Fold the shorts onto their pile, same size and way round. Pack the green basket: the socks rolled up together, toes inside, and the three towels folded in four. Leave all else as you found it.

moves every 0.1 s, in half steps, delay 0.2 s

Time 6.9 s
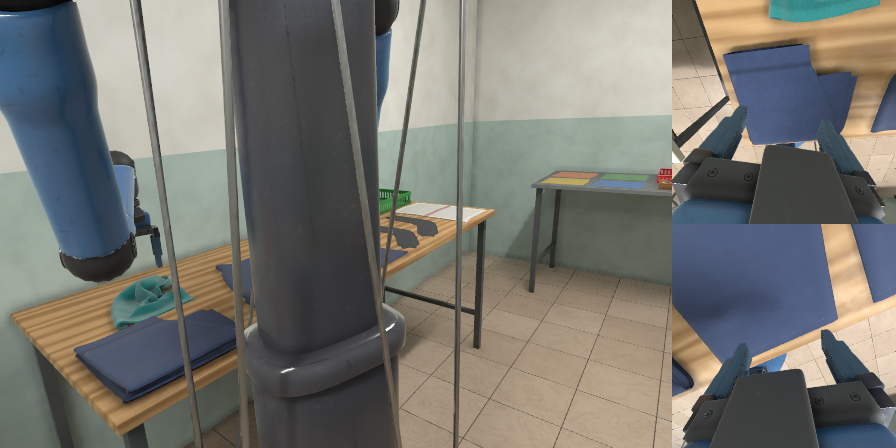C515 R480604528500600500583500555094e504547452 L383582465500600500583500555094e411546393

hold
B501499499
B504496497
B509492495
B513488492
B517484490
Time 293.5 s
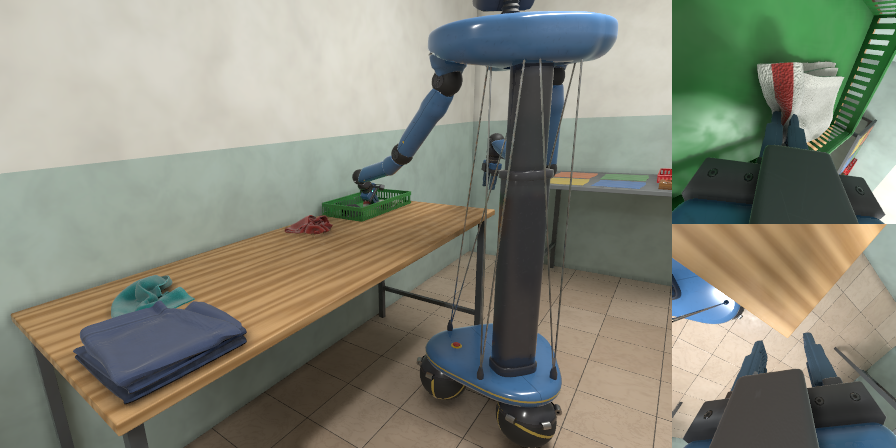C515 R686599753493599514482485597050e714567673 L550621790540574554548433557010e572546701

L499500496
L495502493
L493502492
L493502492
L495502491
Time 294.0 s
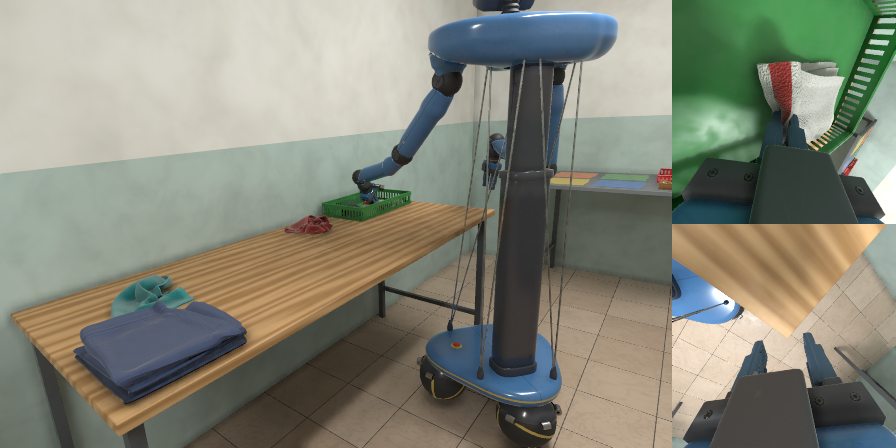C515 R687599753493599514482485597050e714567673 L549622789540574554549433557010e571546700

L495502491
L493500492
L493500492
hold
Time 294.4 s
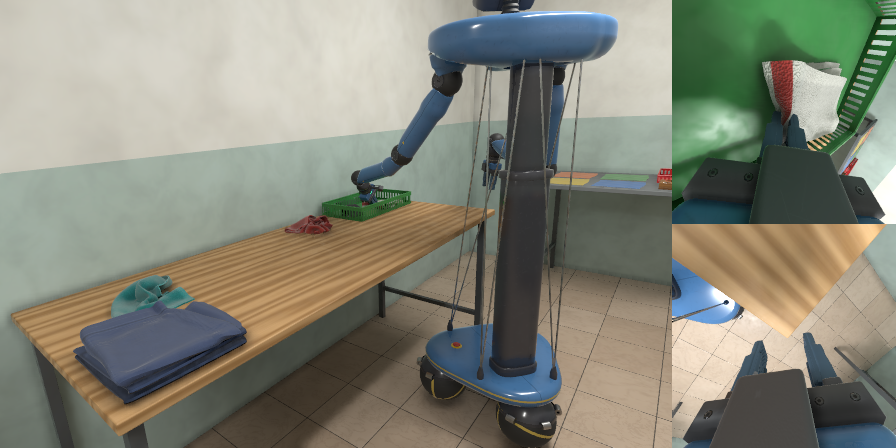C515 R686599753493599514482485597050e714567673 L548622788540574554549433557010e571547699

hold
L502500499
hold
hold
hold
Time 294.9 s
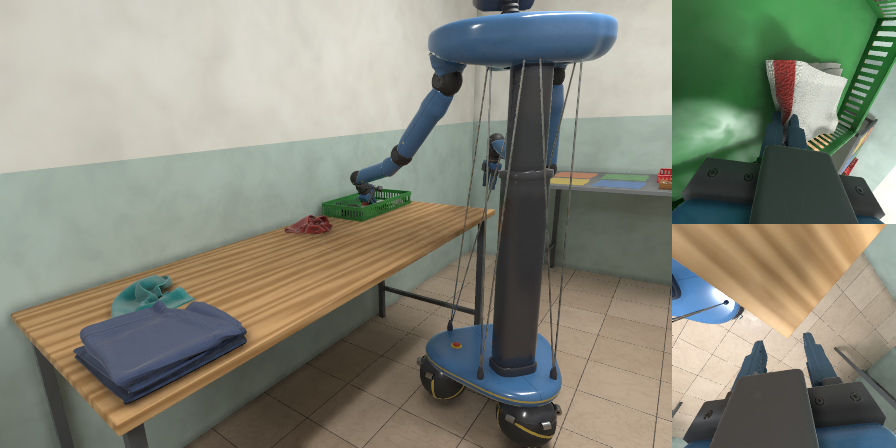C515 R686599753493599514482485597050e714567673 L547622787540575554549433557010e571547699

L501498502500500500507
L504498505500500500515
L504496505
L503492503501500497510
L499486498
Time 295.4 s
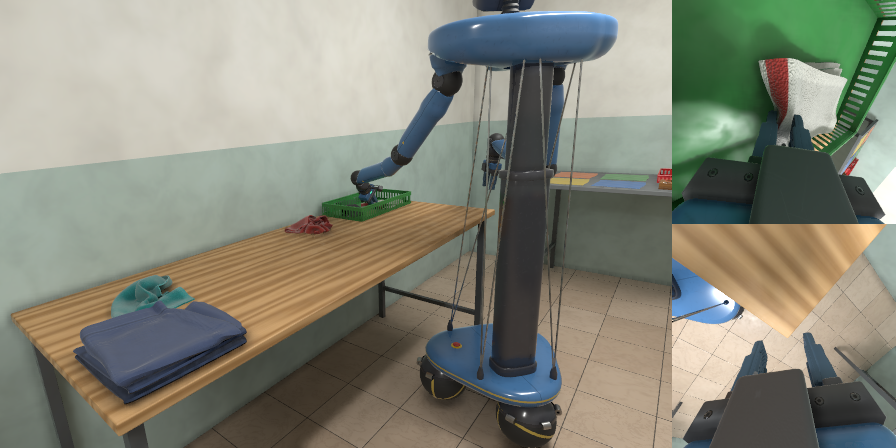C515 R686599753493599514482485597050e714567673 L547622787540575553549434557025e571547699

L494480489500500500500
L486474480
L482468475
L483464477
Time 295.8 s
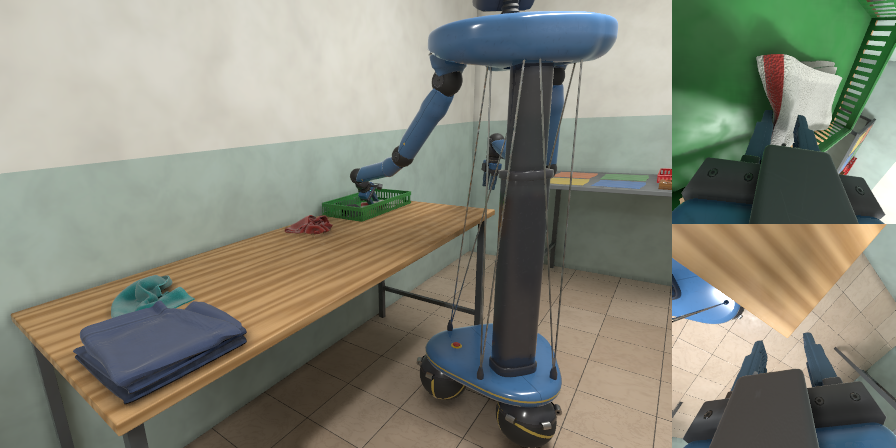C515 R686599753493599514482485597050e714567673 L546618785540574554548433557030e572549696

L487464481497500503503
L490464485493500509500
L493462488488498513500
L497462491483498517500
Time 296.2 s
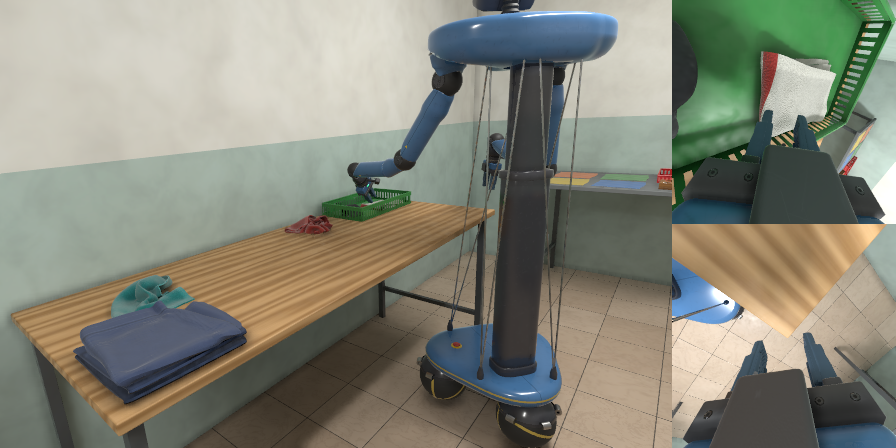C515 R686599753493599514482485597050e714567673 L543611781538576552550435558030e573551693

L498462490482498521500
L499460492482498521500
L500462494484498519504
L503464497487498516500
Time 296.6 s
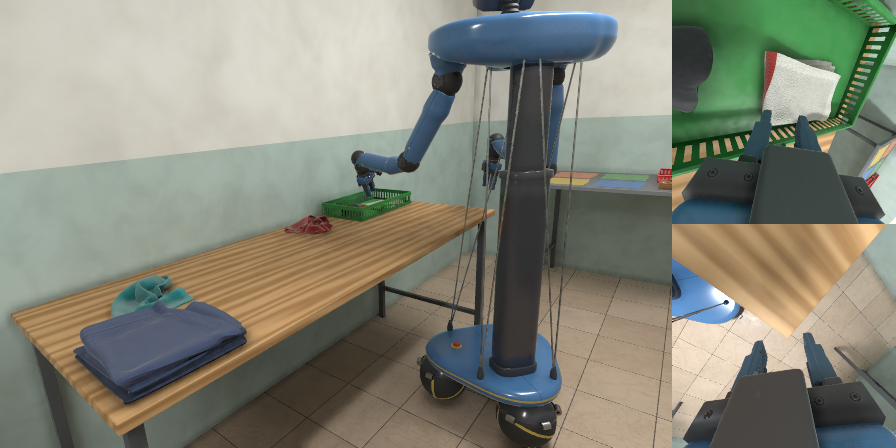C515 R687599753493599514482485597050e714567673 L542601778524588542557453567033e578554692

L507466497488500513500
L512466498490500512500
L516466498490498512504
L522468496489498511500
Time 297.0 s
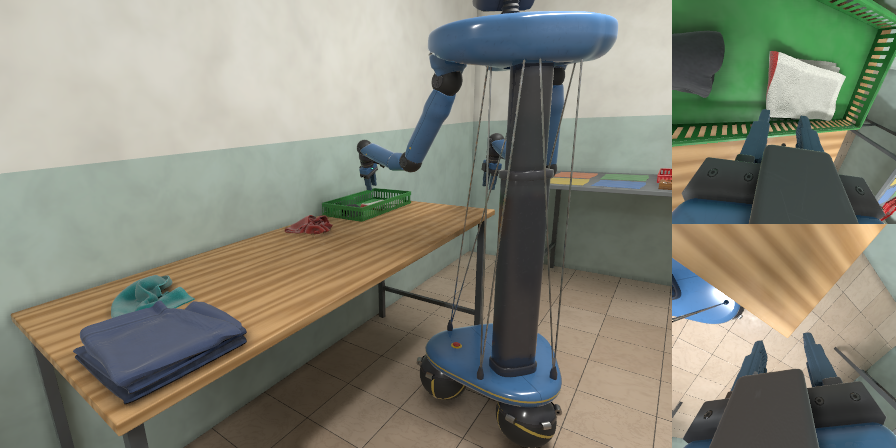C515 R686599753493599514482485597050e714567673 L543594778515593534561464571037e580554693

L525468497491500510500
L527470498493500509500
L528472500493500509503
L526474501492500507500
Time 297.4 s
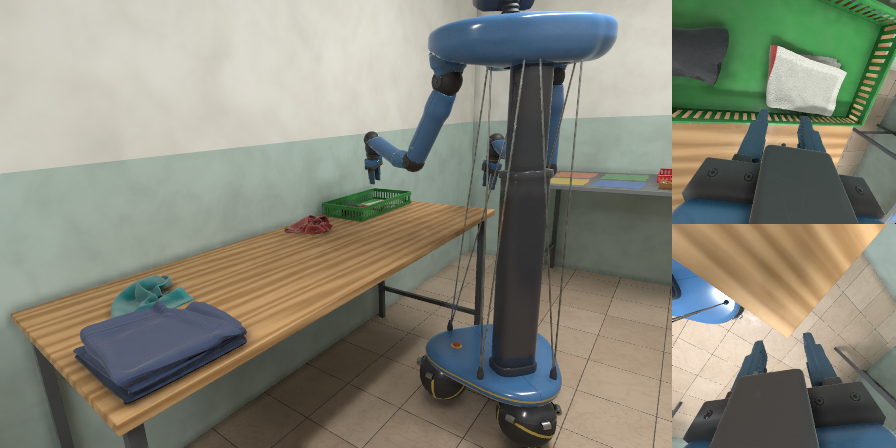C515 R687599753493599514482485597050e714567673 L548587777506596527563475574041e583554695

L524478502494498507500
L518486502
L511492500
L504496500
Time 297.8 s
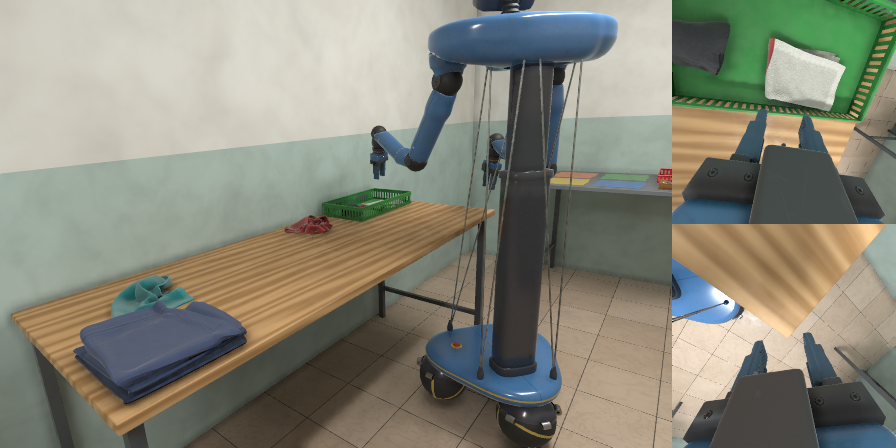C515 R687599753493599514482485597050e714567673 L554582778500597523563482575044e587554697

hold
hold
B500500499
B503498490
B508494473
